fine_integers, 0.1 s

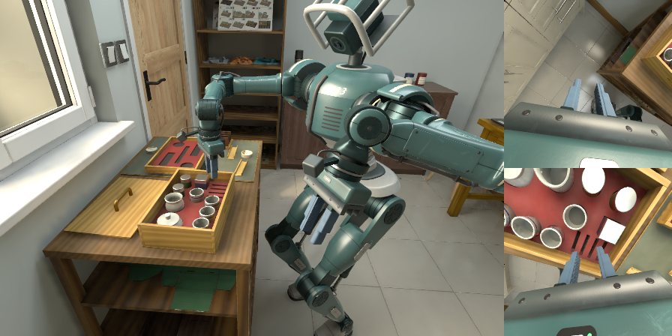R 460 -85 123, 1 0 -100, 12 -99 0, 32. L 387 378 232, 34 0 -94, -1 -100 -1, 26. Base. Camera 638 694 578, -33 -81 -49, -93 37 1
46031,-8515,12263,-31330,-1825,-125,3229,38684,37757,23175,-30898,130,-5444,2639,0,0,0

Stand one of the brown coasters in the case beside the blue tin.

44067,-13442,12463,-31439,-733,-30,2629,38684,37766,23173,-30888,125,-5439,2639,-11,-4,2
